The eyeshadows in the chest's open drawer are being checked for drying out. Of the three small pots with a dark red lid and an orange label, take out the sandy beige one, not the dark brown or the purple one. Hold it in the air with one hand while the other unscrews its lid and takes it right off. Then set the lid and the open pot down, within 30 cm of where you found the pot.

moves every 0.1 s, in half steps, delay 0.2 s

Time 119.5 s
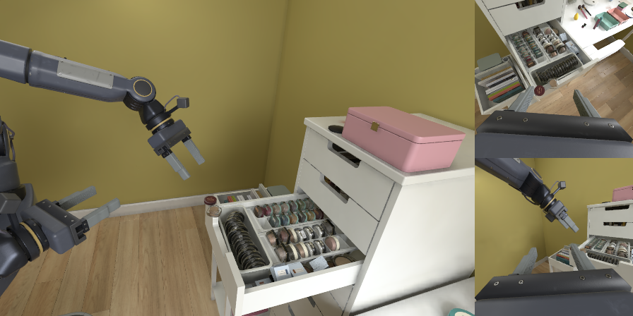C526 R434585367550496586587500450069e391568241 L477585400561577481471500404080e374517378

hold
hold
hold
hold
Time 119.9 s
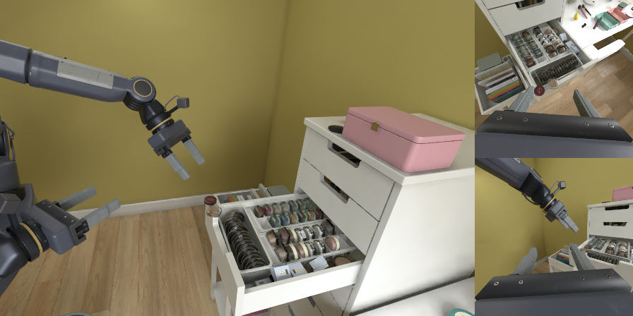C526 R434585366550496586587500450069e391568241 L477585400561577481471500404080e374517378

hold
hold
hold
hold
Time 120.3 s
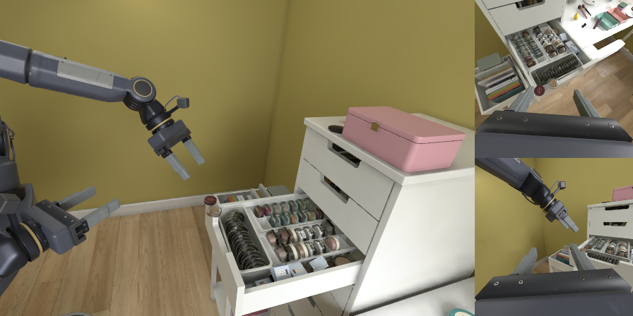C526 R434585366550496586587500450069e391568241 L477585400561577481471500404080e374517378

done
